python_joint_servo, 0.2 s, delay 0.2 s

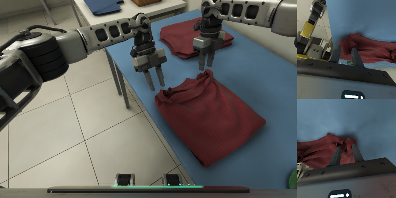R joints 90 21 -112 49 -76 92 -4, 539 -237 875, -26 -15 -95, 51 -86 0, 34. L joints 75 5 -87 51 -67 91 74, 439 -32 868, -52 -31 -79, 50 -87 1, 33. Torso joints 401. Base. Head 0 56. Camera 111 0 1262, 56 0 -83, 0 -100 0
right.servo_j([1.576, 0.363, -1.949, 0.856, -1.335, 1.597, -0.074])
right.gripper.move(0.034)
left.servo_j([1.309, 0.079, -1.517, 0.888, -1.162, 1.594, 1.299])
left.gripper.move(0.033)
torso.move(0.401)
base.move(0.000, 0.000, 0.000)
head.move(0.001, 0.979)

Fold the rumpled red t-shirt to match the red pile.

right.servo_j([1.710, 0.559, -1.969, 1.184, -1.317, 1.493, 0.114])
right.gripper.move(0.042)
left.servo_j([1.420, 0.060, -1.546, 1.000, -1.234, 1.614, 1.304])
left.gripper.move(0.041)
torso.move(0.398)
